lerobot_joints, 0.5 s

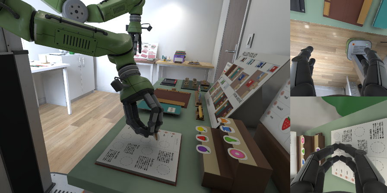R joints -32 -26 67 37 115 85 33, 495 -118 67, 46 -44 -77, -82 11 -56, 0, tips 18 -7 146, 18 5 146, -18 9 146, -18 -5 146. L joints 40 -37 81 72 65 -153 115, 336 410 228, 0 0 -100, 0 -100 0, 126, tips 18 74 147, 18 -74 147, -18 -74 147, -18 74 147. Torso joints 809. Base. Camera 522 -475 284, -12 94 -33, 99 14 5
{"right_j1.pos": -32.3, "right_j2.pos": -26.3, "right_j3.pos": 66.9, "right_j4.pos": 37.3, "right_j5.pos": 114.7, "right_j6.pos": 85.2, "right_j7.pos": 33.0, "right_grip.pos": 0, "right_thumb_x.pos": 18.4, "right_thumb_y.pos": -7.0, "right_thumb_z.pos": 146.4, "right_index_x.pos": 18.4, "right_index_y.pos": 5.5, "right_index_z.pos": 146.4, "right_middle_x.pos": -18.4, "right_middle_y.pos": 8.6, "right_middle_z.pos": 145.6, "right_ring_x.pos": -18.4, "right_ring_y.pos": -5.1, "right_ring_z.pos": 145.6, "left_j1.pos": 39.7, "left_j2.pos": -37.3, "left_j3.pos": 80.6, "left_j4.pos": 71.6, "left_j5.pos": 64.7, "left_j6.pos": -153.4, "left_j7.pos": 115.0, "left_grip.pos": 100, "left_thumb_x.pos": 18.4, "left_thumb_y.pos": 74.0, "left_thumb_z.pos": 146.6, "left_index_x.pos": 18.4, "left_index_y.pos": -74.1, "left_index_z.pos": 146.5, "left_middle_x.pos": -18.4, "left_middle_y.pos": -74.1, "left_middle_z.pos": 146.5, "left_ring_x.pos": -18.4, "left_ring_y.pos": 74.1, "left_ring_z.pos": 146.5, "t1.pos": 809.4, "forward.pos": 0.0, "left.pos": 0.0, "turn_left.pos": 0.0}

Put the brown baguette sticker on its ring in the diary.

{"right_j1.pos": -32.7, "right_j2.pos": -18.6, "right_j3.pos": 65.6, "right_j4.pos": 29.5, "right_j5.pos": 121.7, "right_j6.pos": 93.3, "right_j7.pos": 23.3, "right_grip.pos": 0, "right_thumb_x.pos": 18.4, "right_thumb_y.pos": -3.5, "right_thumb_z.pos": 144.8, "right_index_x.pos": 18.4, "right_index_y.pos": 1.5, "right_index_z.pos": 144.4, "right_middle_x.pos": -18.4, "right_middle_y.pos": 5.3, "right_middle_z.pos": 144.4, "right_ring_x.pos": -18.4, "right_ring_y.pos": -2.0, "right_ring_z.pos": 144.3, "left_j1.pos": 39.7, "left_j2.pos": -37.2, "left_j3.pos": 80.1, "left_j4.pos": 71.9, "left_j5.pos": 64.4, "left_j6.pos": -153.1, "left_j7.pos": 114.7, "left_grip.pos": 100, "left_thumb_x.pos": 18.4, "left_thumb_y.pos": 74.0, "left_thumb_z.pos": 146.6, "left_index_x.pos": 18.4, "left_index_y.pos": -74.1, "left_index_z.pos": 146.5, "left_middle_x.pos": -18.4, "left_middle_y.pos": -74.1, "left_middle_z.pos": 146.5, "left_ring_x.pos": -18.4, "left_ring_y.pos": 74.1, "left_ring_z.pos": 146.5, "t1.pos": 810.8, "forward.pos": 0.0, "left.pos": 0.0, "turn_left.pos": 0.0}
